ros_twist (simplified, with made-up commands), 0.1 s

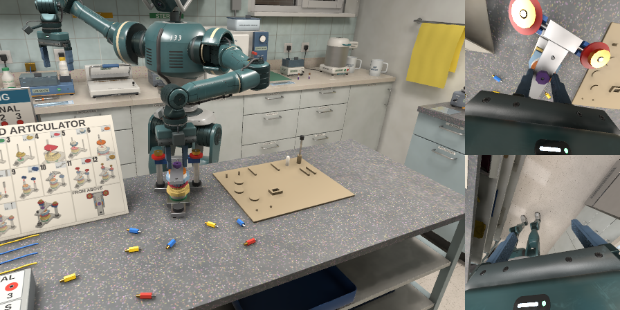R 375 -300 342, 0 0 -100, 0 -100 0, 110. L 527 307 136, 0 0 -100, -70 71 0, 36. Base. Camera 1299 813 600, -83 -35 -43, -40 92 3

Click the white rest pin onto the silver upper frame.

right_twist: {linear: {x: 0.000, y: 0.000, z: 0.000}, angular: {x: 0.00, y: 0.00, z: 0.00}}
right_gripper: {position: 0.110}
left_twist: {linear: {x: -0.015, y: 0.003, z: 0.160}, angular: {x: 0.00, y: 0.00, z: 0.00}}
left_gripper: {position: 0.036}
cmd_vel: {linear: {x: 0.000, y: 0.000}, angular: {z: 0.00}}
